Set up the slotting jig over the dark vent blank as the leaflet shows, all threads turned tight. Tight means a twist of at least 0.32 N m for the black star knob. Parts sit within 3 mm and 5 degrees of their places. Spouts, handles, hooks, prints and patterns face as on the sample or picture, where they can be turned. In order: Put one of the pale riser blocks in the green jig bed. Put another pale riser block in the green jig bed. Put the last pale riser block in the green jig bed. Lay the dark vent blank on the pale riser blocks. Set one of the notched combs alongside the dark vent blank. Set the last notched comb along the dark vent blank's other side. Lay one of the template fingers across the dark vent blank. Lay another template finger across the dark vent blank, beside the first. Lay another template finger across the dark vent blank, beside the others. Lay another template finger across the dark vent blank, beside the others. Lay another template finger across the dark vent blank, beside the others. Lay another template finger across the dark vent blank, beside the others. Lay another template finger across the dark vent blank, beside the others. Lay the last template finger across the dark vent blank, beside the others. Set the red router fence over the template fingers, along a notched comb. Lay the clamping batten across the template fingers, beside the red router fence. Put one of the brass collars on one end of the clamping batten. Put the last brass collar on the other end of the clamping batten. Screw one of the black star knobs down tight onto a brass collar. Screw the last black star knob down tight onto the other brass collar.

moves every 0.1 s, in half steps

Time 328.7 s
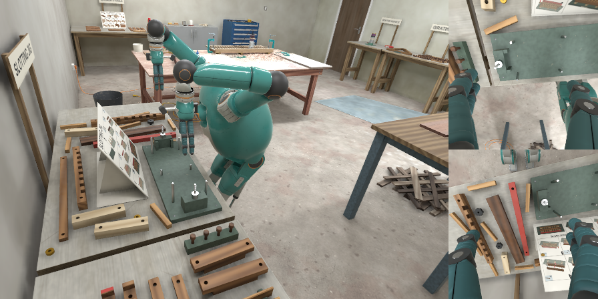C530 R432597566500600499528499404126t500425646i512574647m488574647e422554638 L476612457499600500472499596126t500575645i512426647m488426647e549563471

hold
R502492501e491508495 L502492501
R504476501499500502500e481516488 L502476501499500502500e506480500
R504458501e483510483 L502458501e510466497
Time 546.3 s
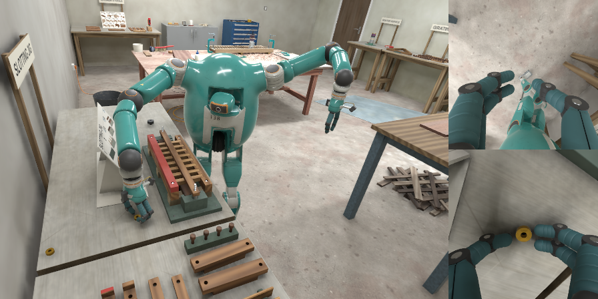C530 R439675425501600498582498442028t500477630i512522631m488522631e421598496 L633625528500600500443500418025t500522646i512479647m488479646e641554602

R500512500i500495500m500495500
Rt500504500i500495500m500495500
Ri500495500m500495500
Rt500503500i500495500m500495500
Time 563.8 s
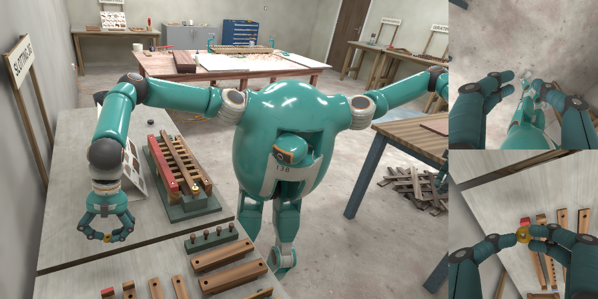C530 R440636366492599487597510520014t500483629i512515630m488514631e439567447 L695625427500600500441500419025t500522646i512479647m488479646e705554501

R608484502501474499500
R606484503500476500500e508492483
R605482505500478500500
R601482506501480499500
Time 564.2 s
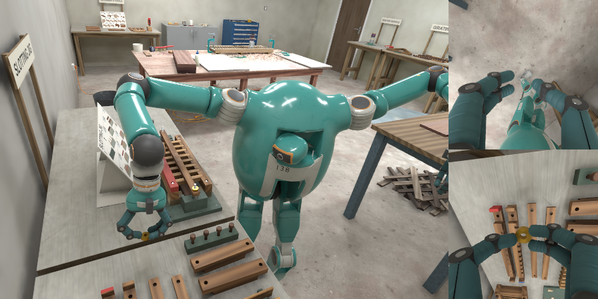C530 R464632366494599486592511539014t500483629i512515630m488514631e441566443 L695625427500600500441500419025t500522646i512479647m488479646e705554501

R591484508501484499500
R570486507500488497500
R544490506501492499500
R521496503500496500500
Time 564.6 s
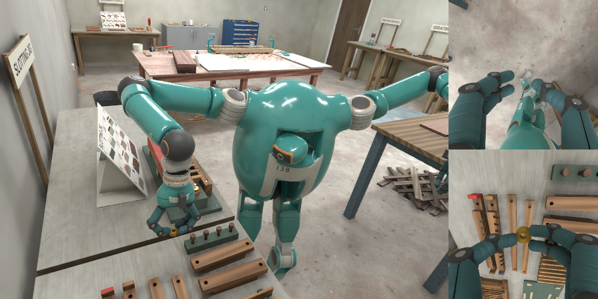C530 R482629368497599486586510549014t500483629i512515630m488514631e443566438 L695625427500600500441500419025t500522646i512479647m488479646e705554501

hold
R500500500
R499500499501500499500
hold
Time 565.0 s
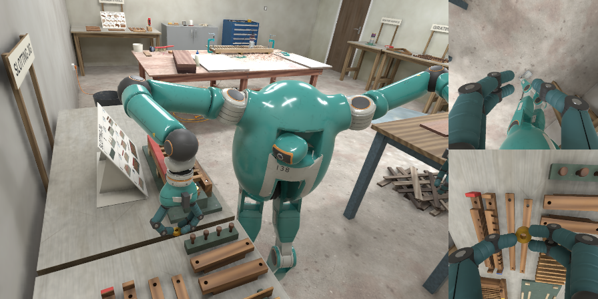C530 R483629368497599486586510550014t500483629i512515630m488514631e443567438 L695625427500600500441500419025t500522646i512479647m488479646e705554501

hold
Ri500496498 B500500499
B498499493
B495499481
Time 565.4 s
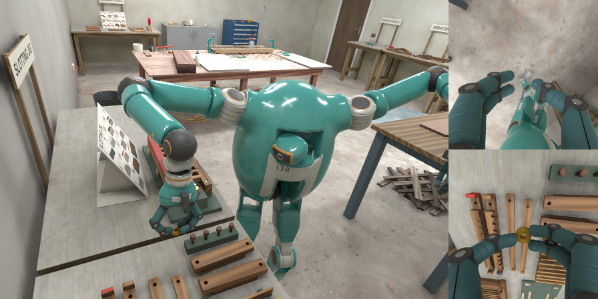C530 R482629369497599486587510549014t500483629i512515630m488514631e442567439 L694625426500600500441500420025t500522646i512479647m488479646e705554500

B492498467
B489497454
B486497444
B484497436
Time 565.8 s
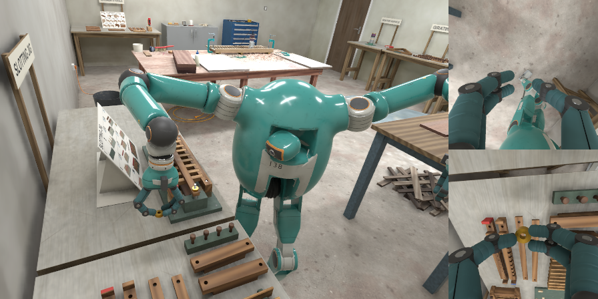C530 R469629383495599487591510540014t500483629i512515630m488513630e437567461 L686625418500600500432500426025t500522646i512479647m488479646e704554487

B483497429
B482496425
B482496424
B483496428
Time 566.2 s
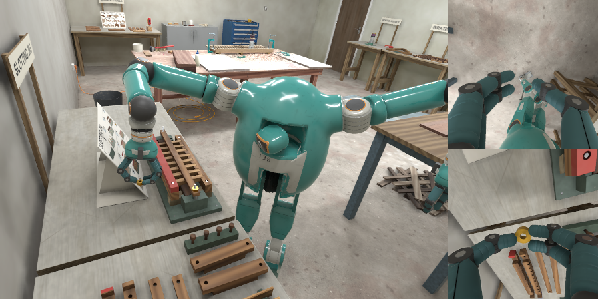C530 R446629419492599488598510516014t500483629i512515630m488513630e433567499 L665625401500600500417500445025t500522646i512479647m488479646e700554466

B484497432
B485497438
B487497447
B490498460
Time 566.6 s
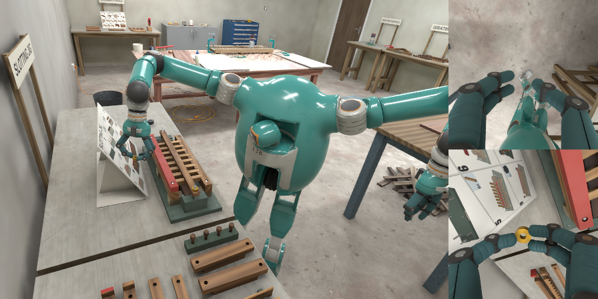C530 R434629451490599489600510498014t500483629i512515630m488513630e437567531 L646625391500600500408500461025t500522646i512479647m488479646e693554449

B494499472
B497499486
B499499493
B498498487
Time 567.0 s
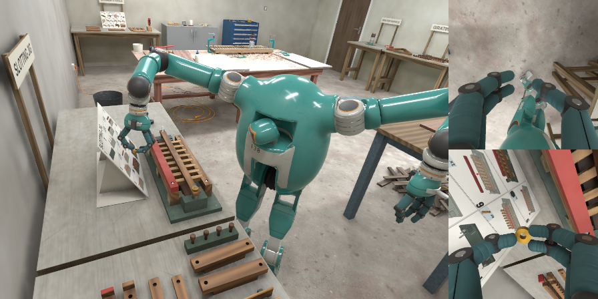C530 R432629460490599490599510492014t500483629i512515630m488513630e439567541 L640625389500600500406500467025t500522646i512479647m488479646e690554444

B496495474
B494493460
B492491449
B490490439
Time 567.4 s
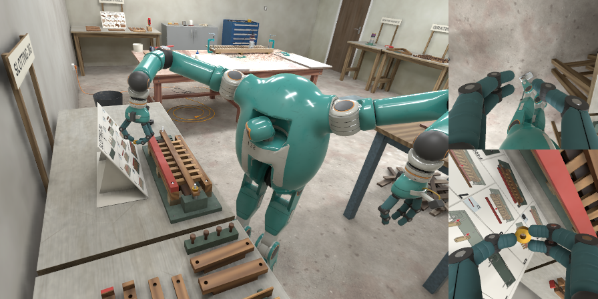C530 R427629479489599491598510481014t500483629i512515630m488513630e443567558 L626625385500600500403500477025t500522646i512479647m488479646e682554435

B489489432
B488488427
B488487425
B488487425
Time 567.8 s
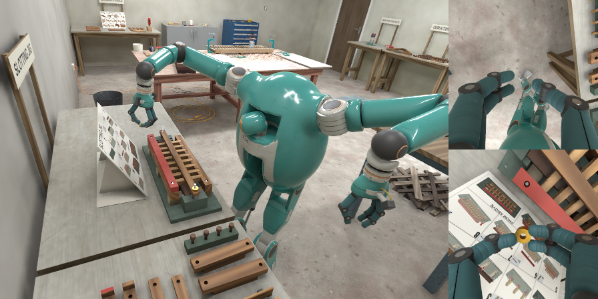C530 R423629518487599494592510461014t500483629i512515630m488513630e456567592 L598625384500600500400500499025t500522646i512479647m488479646e663554420

B489488428
B489489434
B490490441
B492492449
